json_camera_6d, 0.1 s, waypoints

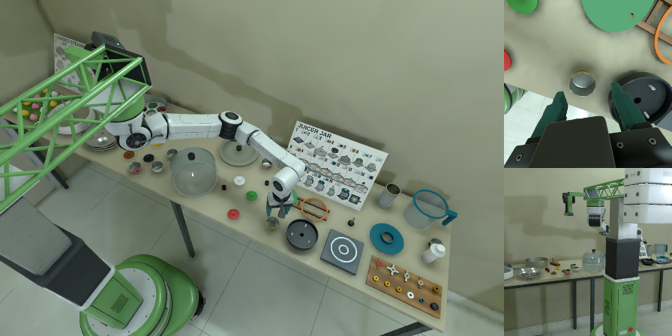R 106 182 1192, -4 61 79, 99 -9 12, 66. Base. Camera 1977, 4 -61 -79
{"arm": {"position": [0.106, 0.182, 1.192], "rotation": [-0.146, -0.786, 0.601, 0.988, -0.088, 0.124], "gripper": 0.066}, "base": [0.000, 0.000, 0.000]}

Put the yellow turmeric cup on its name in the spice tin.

{"arm": {"position": [0.097, 0.201, 1.209], "rotation": [-0.155, -0.784, 0.602, 0.987, -0.098, 0.127], "gripper": 0.066}, "base": [0.000, 0.000, 0.000]}
